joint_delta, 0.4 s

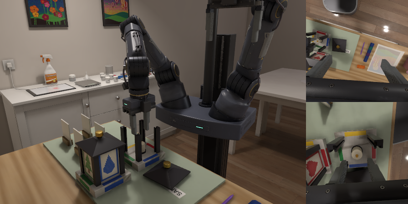R joints -15 48 17 79 -33 68 -34, 514 -12 127, 0 0 -100, -98 20 0, 46. L joints -12 19 2 49 -22 115 5, 455 266 448, 0 0 -100, 0 100 0, 110. Torso joints 504. Base. Camera 1089 487 479, -75 -58 -31, -60 80 -1

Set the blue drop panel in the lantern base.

R567443523495502548431480 L501499500503500497500500 T501 B500500500
